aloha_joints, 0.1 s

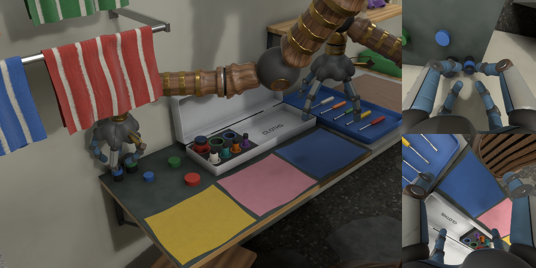R joints -20 -9 -8 124 -1 -115 -63, 402 -64 950, 0 0 -100, 0 100 0, 195, tips 0 -110 179, 109 0 179, 0 109 179, -109 0 179. L joints -7 33 63 72 -17 -76 -88, 705 567 865, 29 5 -96, -79 58 -21, 51, tips 0 35 179, 36 0 179, 0 -35 178, -36 0 179. Torso joints 567. Base. Camera -261 929 1541, 70 -50 -52, -60 -80 -5
[-0.121, 0.579, 1.092, 1.260, -0.305, -1.330, -1.529, 0.26, 0.000, 0.035, 0.179, 0.036, 0.000, 0.179, 0.000, -0.035, 0.178, -0.036, 0.000, 0.179, -0.352, -0.155, -0.137, 2.164, -0.024, -2.009, -1.094, 1.00, 0.000, -0.110, 0.179, 0.109, 0.000, 0.179, 0.000, 0.109, 0.179, -0.109, 0.000, 0.179, 0.567, 0.000, 0.000, 0.000]

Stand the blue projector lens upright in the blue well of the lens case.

[-0.110, 0.584, 1.087, 1.235, -0.308, -1.312, -1.526, 0.22, 0.000, 0.031, 0.179, 0.032, 0.000, 0.178, 0.000, -0.032, 0.178, -0.031, 0.000, 0.179, -0.352, -0.155, -0.137, 2.164, -0.024, -2.009, -1.094, 1.00, 0.000, -0.110, 0.179, 0.109, 0.000, 0.179, 0.000, 0.109, 0.179, -0.109, 0.000, 0.179, 0.567, 0.000, 0.000, 0.000]
